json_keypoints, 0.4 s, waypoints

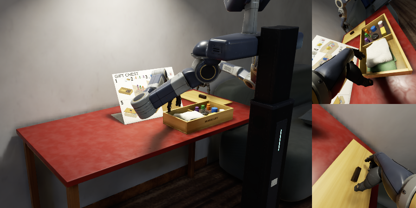R 678 -409 831, 6 0 -100, 100 3 6, 64, tips 15 -7 124, 15 100 125, 6 44 74, -10 40 66, -21 39 60. L 424 82 877, 2 -6 -100, -33 94 -6, 82, tips 15 2 124, 24 -95 125, 7 -95 125, -10 -40 66, -21 -39 59. Base. Camera -851 1201 1452, 75 -58 -31, -61 -79 0
{"right": {"points": [670.9, -409.2, 950.4, 635.9, -410.4, 828.3, 719.3, -407.9, 832.9], "thumb": [15.0, -6.6, 124.2], "index": [15.1, 100.4, 125.4], "middle": [6.1, 43.5, 74.1], "ring": [-9.8, 40.0, 66.2], "little": [-21.5, 39.4, 59.7]}, "left": {"points": [422.0, 89.0, 997.1, 407.7, 130.2, 874.2, 441.2, 34.1, 880.3], "thumb": [14.9, 1.8, 124.5], "index": [24.1, -94.9, 125.5], "middle": [6.6, -95.3, 125.1], "ring": [-10.0, -39.8, 66.0], "little": [-21.1, -39.4, 59.3]}, "base": [0.0, 0.0, 0.000]}

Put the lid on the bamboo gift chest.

{"right": {"points": [669.7, -407.0, 927.1, 639.7, -408.0, 805.3, 713.0, -405.8, 809.4], "thumb": [15.1, 1.0, 124.3], "index": [15.1, 97.9, 125.4], "middle": [6.1, 43.5, 74.2], "ring": [-10.6, 40.0, 65.8], "little": [-21.2, 39.4, 59.7]}, "left": {"points": [422.1, 89.1, 997.0, 407.6, 130.6, 874.1, 441.4, 33.9, 880.3], "thumb": [14.8, 2.4, 124.4], "index": [24.0, -95.1, 125.5], "middle": [6.6, -95.5, 125.1], "ring": [-10.0, -39.9, 66.1], "little": [-20.9, -39.5, 59.3]}, "base": [0.0, -0.2, 0.001]}
